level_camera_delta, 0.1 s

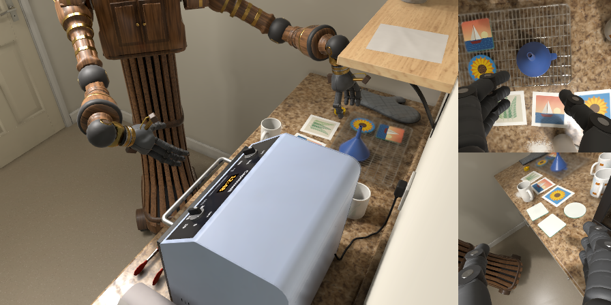R -193 749 911, 67 55 50, 48 20 -86, 126, tips 0 -75 145, 23 74 147, 0 74 146, -23 74 147. L 410 790 1140, 27 96 -12, -62 8 -78, 70, tips 0 45 145, 23 -43 147, 0 -43 147, -23 -43 147. Camera 1000, -1 66 75, 100 2 0

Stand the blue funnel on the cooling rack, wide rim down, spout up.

done
